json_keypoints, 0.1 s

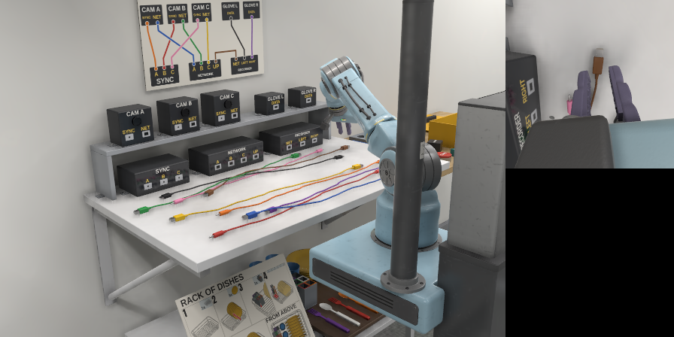R 651 -446 932, 13 -39 -91, -94 -33 1, 22. Base. Camera -605 1013 1401, 74 -60 -30, -64 -77 -4
{"arm": {"points": [635.3, -398.9, 1041.4, 670.5, -439.3, 932.0, 630.9, -453.1, 932.4]}, "base": [0.0, 0.0, 0.000]}

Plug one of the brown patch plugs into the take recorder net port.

{"arm": {"points": [642.0, -397.9, 1021.4, 672.8, -442.4, 912.3, 631.9, -451.7, 912.6]}}
